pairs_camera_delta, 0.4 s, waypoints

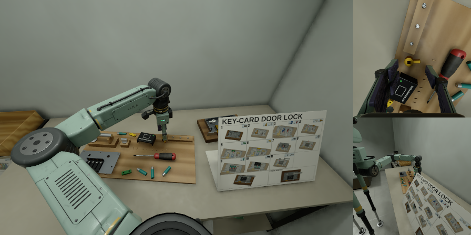R -67 75 684, 0 75 66, 25 64 -72, 56. Base. Camera 1348, 0 -75 -66

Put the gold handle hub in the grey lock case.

position x=-4 y=+32 z=+26 rotation rx=+0.0 ry=-0.7 rz=-0.6 | base forward=+0 left=+0 turn_left=+0.0
